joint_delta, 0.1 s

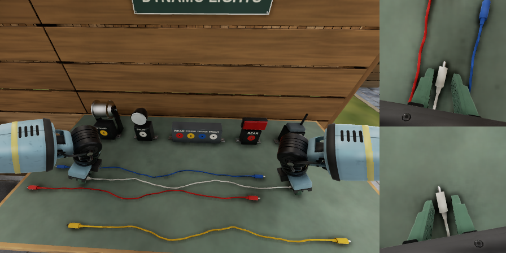R joints 116 44 -126 103 -106 80 -28, 468 -348 16, 1 -42 -91, -100 -1 0, 28. L joints 110 54 -116 101 -111 84 -36, 466 406 18, 0 42 -91, 100 2 1, 28. Torso joints 463. Base. Camera 162 5 539, 76 4 -65, 6 -100 0

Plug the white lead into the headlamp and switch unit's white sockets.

R497499500498497497500500 L496499500497497496500500 B500500500
